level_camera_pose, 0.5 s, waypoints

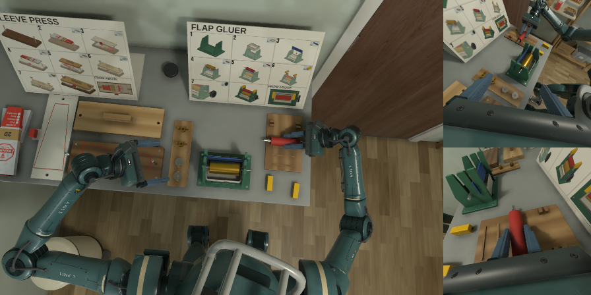R 238 1090 285, -82 57 6, 8 0 100, 29. L -173 914 178, 73 65 21, 28 0 -96, 100. Base. Camera 1122, 1 97 23, 100 -1 0
R560773321418557506508500600029 L457729295573565521528500404100 B500500500

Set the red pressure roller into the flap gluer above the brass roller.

R549757319418557509508496600019
